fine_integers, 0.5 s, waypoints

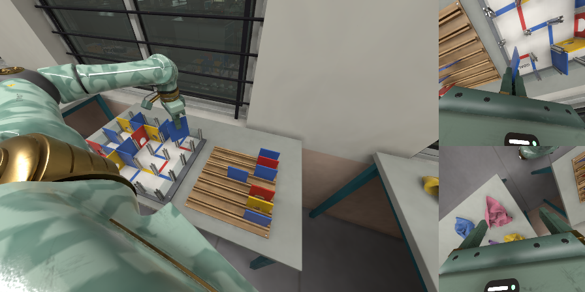R 403 -412 461, 0 0 -100, 0 100 0, 110. L 375 481 205, 0 -1 -100, 24 97 -1, 3. Base. Head 41 48. Camera 131 52 592, 51 44 -74, 65 -76 0
40318,-41213,46069,-16,-31382,-19,11000,37507,48089,20522,3747,31169,-162,310,0,0,0,7080,8314

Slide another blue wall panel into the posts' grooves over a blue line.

40322,-41226,46064,-16,-31382,-11,11000,31891,63120,19998,-5519,30918,-5,0,3,2,2,7071,8314
